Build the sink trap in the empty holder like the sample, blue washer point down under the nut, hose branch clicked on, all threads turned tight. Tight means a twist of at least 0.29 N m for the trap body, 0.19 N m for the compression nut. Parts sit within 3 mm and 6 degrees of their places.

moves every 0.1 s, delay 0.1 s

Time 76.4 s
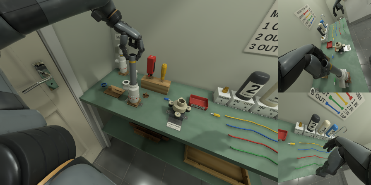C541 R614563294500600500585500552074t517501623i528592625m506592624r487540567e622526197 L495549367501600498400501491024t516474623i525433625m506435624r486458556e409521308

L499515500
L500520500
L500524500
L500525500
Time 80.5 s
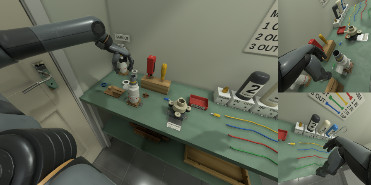C541 R614563294500600500585500552074t517501623i528592625m506592624r487540567e622526197 L478572379502600498419500441049t517486623i527420625m506421625r487460567e399531299

L456527533501462501500e493509492
L457527533501462501500
L457526533502463501500
L457527533501463502500
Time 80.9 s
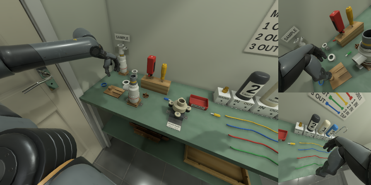C541 R614563294500600500585500552074t517501623i528592625m506592624r487540567e622526197 L459583393502600499464500407049t517486623i527420625m506421625r487460567e398533297

L458527532501464502500
L463527529501466502500
L471527523501471501500
L480525515501477501500
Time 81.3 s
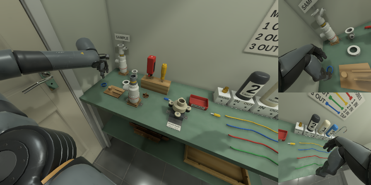C541 R614563294500600500585500552074t517501623i528592625m506592624r487540567e622526197 L443595406501600500514500401049t517486623i527420625m506420625r487460567e402531304

L489521508501483501500
L496514503500490501500
L499507501
hold
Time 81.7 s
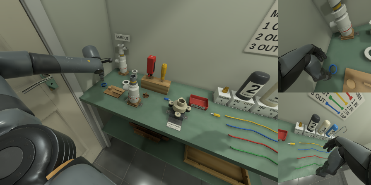C541 R614563294500600500585500552074t517501623i528592625m506592624r487540567e622526197 L438602409500600500534500406049t517486623i527420625m506420625r487460567e405531308

L499500500
hold
hold
L499507500
L499514500
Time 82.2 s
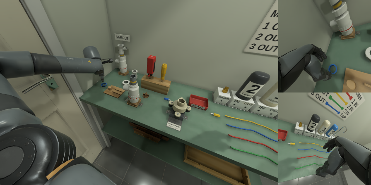C541 R614563294500600500585500552074t517501623i528592625m506592624r487540567e622526197 L438604410500600500534500406049t517486623i527420625m506420625r487460567e405532308

L498521501
L499524501
L500523500
L500518499
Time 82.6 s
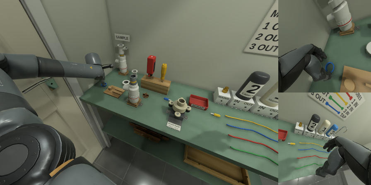C541 R614563294500600500585500552074t517501623i528592625m506592624r487540567e622526197 L438613410500600500534500406049t517486623i527420625m506420625r487460567e406533311

L500514500
L499510500
L500505500
hold
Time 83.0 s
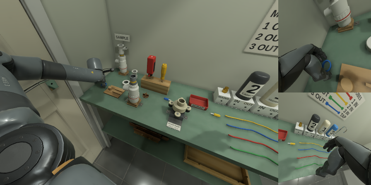C541 R614563294500600500585500552074t517501623i528592625m506592624r487540567e622526197 L437617410500600500534500406049t517486623i526421625m506421625r487460567e407533312

hold
hold
L500503499500500500500t500495501i500505500m500505500
hold
L500503499500500500500t500495500m500505500
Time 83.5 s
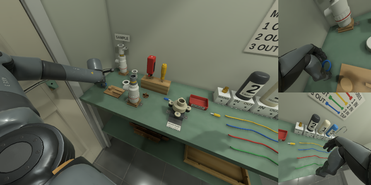C541 R614563294500600500585500552074t517501623i528592625m506592624r487540567e622526197 L438617410500600501534501406044t517485624i526424625m506424625r487460567e407534312

L499501500t500495500i499505500m500505500
L499494501i499505500m500505500
L499484501499502500500t500495500i499505500m500505500
L500471500499505500500t500498500i500501500m500501500
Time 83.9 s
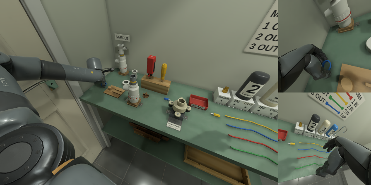C541 R614563294500600500585500552074t517501623i528592625m506592624r487540567e622526196 L438614410500600500533500406037t516482624i526428625m506429625r487460567e406533310

L501461499500508500500t501494499i500502499m500502499r500500499
L502453499500511500500t501489498i500504499m500503498r500500497
L504449498500513500500t501488498i500505499m500505498
L508453495500514500500t501488498i499507499m500506498r500500497
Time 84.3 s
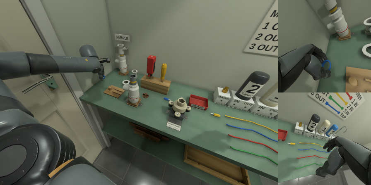C541 R614563294500600500585500552074t517501623i528592625m506592624r487540567e622526197 L438595409500600500519500402036t517481624i526428625m506429624r487460564e402532305

L514459490500515500500t501489498r500500497
L522467484499518500500r500500497
L529472479499521500500r500500497
L536478473499525500500
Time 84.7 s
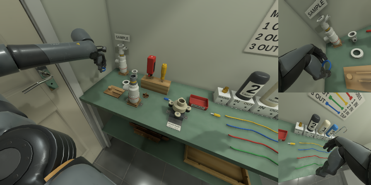C541 R614563294500600500585500552074t517501623i528592625m506592624r487540567e622526197 L447580403500600500492500400035t517481624i526429625m506429624r487460561e399531300

L541483469500529500500m500505499r500499497
L544486467500530500500
L546489466499530500500
L546490466499531499500r500499498
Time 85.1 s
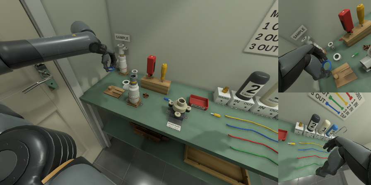C541 R614563294500600500585500552074t517501623i528592625m506592624r487540567e622526197 L465574389499600501451500413035t517481624i526429625m506429624r487459558e398531297

L546489466499531499500
L545489466499530500500
L543490468499529500500
L538492472499525499500
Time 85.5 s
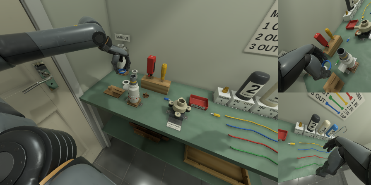C541 R614563294500600500585500552074t517501623i528592625m506592624r487540567e622526197 L485569375499600501418500443035t517481624i526429625m506429624r487458556e400529300

L531493477499520499500
L522495483499515500500
L515496489499511500500
L508499495
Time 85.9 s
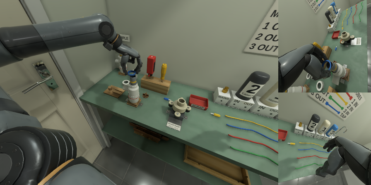C541 R614563294500600500585500552074t517501623i528592625m506592624r487540567e622526197 L495567367499600500407500464035t517481624i526429625m506429624r487458556e404527304

L503500499
hold
hold
L499501499500500501500
L498503499
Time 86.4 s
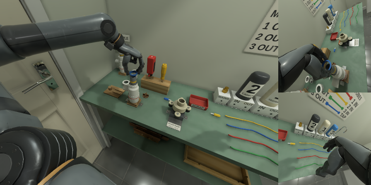C541 R614563294500600500585500552074t517501623i528592625m506592624r487540567e622526197 L496567367499600500406499465035t517481624i526429625m506429624r487458556e404527305

L498504500499500501500
L499503500
L500503500
L500504500
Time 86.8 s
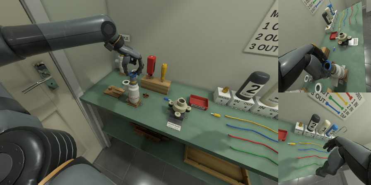C541 R614563294500600500585500552074t517501623i528592625m506592624r487540567e622526197 L495568367498600499406498465035t517481624i526429625m506429624r487458556e404527305

L500505500
L500505500
L500506500
L499508500
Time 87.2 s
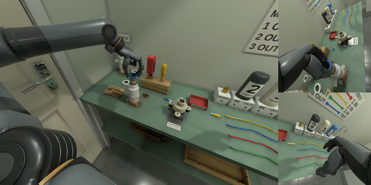C541 R614563294500600500585500552074t517501623i528592625m506592624r487540567e622526197 L495571367498600499406498465035t517481624i526429625m506429624r487458556e404527305

L499512500
L500515500
L500515500
L500514500
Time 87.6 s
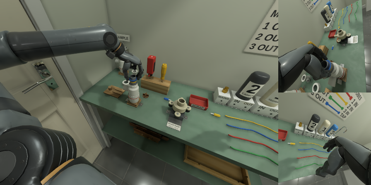C541 R614563294500600500585500552074t517501623i528592625m506592624r487540567e622526197 L495576367498600499406498465035t517481624i526429625m506429624r487458556e404528305

L500511500
L500508499
L500506500
L499505500
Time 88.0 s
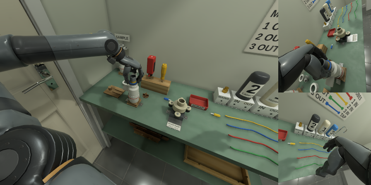C541 R614563294500600500585500552074t517501623i528592625m506592624r487540567e622526197 L495580367498600499406498465035t517481624i526429625m506429624r487458556e404528305

hold
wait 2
Lt500494499i500503499m500503499
Lt500501500i500501500m500501500
Li500499500m500499500
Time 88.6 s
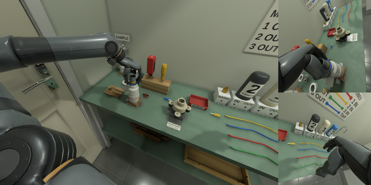C541 R614563294500600500585500552074t517501623i528592625m506592624r487540567e622526197 L495581367498600499406498465036t516481624i526428625m506429624r487458556e403528305

Lt500501500i500498500m500498500
Lt500501500i500497500m500497500
Lt500502500i500497500m500497500
Lt500508500i501491500m500491500r500501504
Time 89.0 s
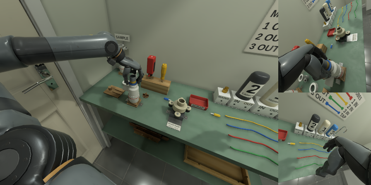C541 R614563294500600500585500552074t517501623i528592625m506592624r487540567e622526197 L495581367498600499406498465040t516483624i526426625m506426625r487458556e403528305

Lt500511500i501488500m500487500r500502506
Lt500508500r500501508
hold
Lr500500504
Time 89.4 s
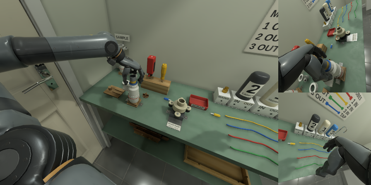C541 R614563294500600500585500552074t517501623i528592625m506592624r487540567e622526197 L495581367498600499406498465062t516493624i527414625m506414625r487460563e403528305

hold
Lt501500500
Lr500500501
L500495500
L500487500
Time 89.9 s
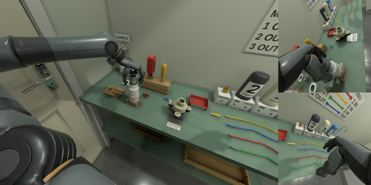C541 R614563294500600500585500552074t517501623i528592625m506592624r487540567e622526197 L495580367498600499406498465063t517493624i527414625m506413625r487460567e403528305

L500478500
L501470500
L500468502501498500500
L499473505500493500500
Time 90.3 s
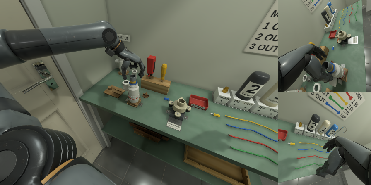C541 R614563294500600500585500552074t517501623i528592625m506592624r487540567e622526197 L495569367498600500407498464063t517493624i527414625m506413625r487460567e404527305

L496484510500489500500
L494497516500487500500
L492509523501483500500
L490519529501479500500
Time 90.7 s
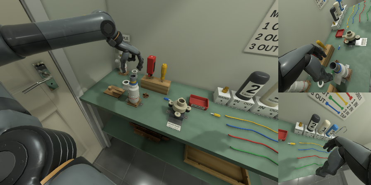C541 R614563294500600500585500552074t517501623i528592625m506592624r487540567e622526197 L493567374499600500416499446063t517493624i527414625m506413625r487460567e404527305

L488525535501475500500
L486530540501471500500
L485533543501468500500
L485533544501467500500
